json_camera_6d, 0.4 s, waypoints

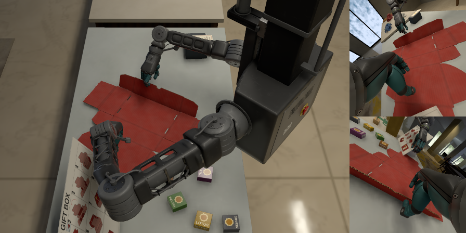R -105 -153 1843, -5 71 70, -47 60 -65, 26, tips 16 18 107, 16 75 108, 6 43 74, -10 40 66. L -222 101 1590, -1 64 77, -6 77 -64, 51, tips 15 -14 124, 21 -80 125, 4 -80 125, -12 -81 122. Base. Camera 1416, 1 -64 -77
{"right": {"position": [-0.105, -0.153, 1.843], "rotation": [0.881, 0.363, -0.302, -0.469, 0.603, -0.645], "gripper": 0.026, "thumb": [0.016, 0.018, 0.107], "index": [0.016, 0.075, 0.108], "middle": [0.006, 0.043, 0.074], "ring": [-0.010, 0.040, 0.066]}, "left": {"position": [-0.222, 0.101, 1.590], "rotation": [0.998, 0.055, -0.032, -0.063, 0.768, -0.638], "gripper": 0.051, "thumb": [0.015, -0.014, 0.124], "index": [0.021, -0.080, 0.125], "middle": [0.004, -0.080, 0.125], "ring": [-0.012, -0.081, 0.122]}, "base": [0.000, 0.000, 0.000]}

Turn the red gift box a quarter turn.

{"right": {"position": [-0.105, -0.153, 1.844], "rotation": [0.881, 0.363, -0.303, -0.469, 0.602, -0.645], "gripper": 0.091, "thumb": [0.015, -0.011, 0.124], "index": [0.020, 0.103, 0.125], "middle": [0.004, 0.098, 0.125], "ring": [-0.013, 0.085, 0.122]}, "left": {"position": [-0.222, 0.101, 1.590], "rotation": [0.998, 0.055, -0.032, -0.063, 0.768, -0.637], "gripper": 0.051, "thumb": [0.015, -0.013, 0.124], "index": [0.021, -0.080, 0.125], "middle": [0.004, -0.080, 0.125], "ring": [-0.012, -0.081, 0.122]}, "base": [0.000, 0.000, 0.000]}
